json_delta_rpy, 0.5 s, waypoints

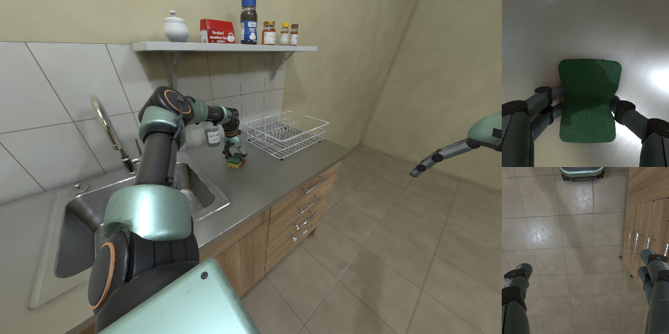R 612 4 246, 0 0 -100, 0 100 0, 126, tips 0 -75 146, 12 74 147, -12 74 147. L 500 687 24, 15 8 -98, 44 -90 -1, 45, tips 0 34 145, 12 -28 147, -12 -28 147. Camera 109 72 472, 51 65 -57, 78 -62 0

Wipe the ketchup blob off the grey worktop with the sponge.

{"right": {"position": {"x": 0.2, "y": 0.1, "z": 0.1}, "rotation": {"roll": 0.1, "pitch": -0.1, "yaw": 0.0}}, "left": {"position": {"x": 4.8, "y": -12.3, "z": -0.5}, "rotation": {"roll": -0.3, "pitch": -0.2, "yaw": -2.9}, "grip": 0.24, "thumb": {"thumb_x": 0.0, "thumb_y": -3.9, "thumb_z": -0.6}, "index": {"index_x": 0.0, "index_y": 5.5, "index_z": -0.9}, "middle": {"middle_x": 0.0, "middle_y": 5.3, "middle_z": -0.9}}}
